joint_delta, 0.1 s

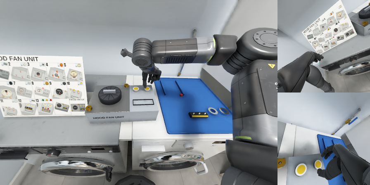R joints 131 38 -113 106 81 -99 116, 512 -233 139, 0 0 -100, 57 -82 0, 40, tips 15 19 125, 24 74 125, 6 75 126, -9 40 66, -21 39 60. L joints 125 100 -76 124 97 -92 20, 331 422 204, 0 0 -100, -100 9 0, 96, tips 15 12 123, 21 -106 124, 4 -106 125, -13 -107 122, -28 -104 102. Torso joints 204. Base. Head -20 35. Camera 141 -29 446, 69 -28 -67, -34 -94 5

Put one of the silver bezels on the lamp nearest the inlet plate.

R500498500499500500501501t500500500i500500500m500500500r500500500l500500500 L500501499499500501498500 B500506483
